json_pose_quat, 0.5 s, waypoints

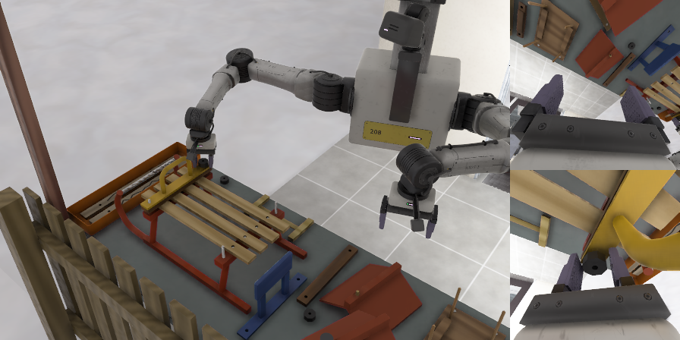R 229 -618 203, 0 0 -100, 26 -97 0, 44. L 599 63 436, 0 0 -100, 0 -100 0, 94. Base. Camera 1547 22 1298, -75 -26 -62, -31 95 -2
{"right": {"position": [0.229, -0.618, 0.203], "rotation": [0.002, -0.991, -0.130, -0.002], "gripper": 0.044}, "left": {"position": [0.599, 0.063, 0.436], "rotation": [0.000, 1.000, 0.000, 0.000], "gripper": 0.094}, "base": [0.000, 0.000, 0.000]}

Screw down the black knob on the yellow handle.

{"right": {"rotation": [-0.001, -0.850, -0.527, -0.003]}}
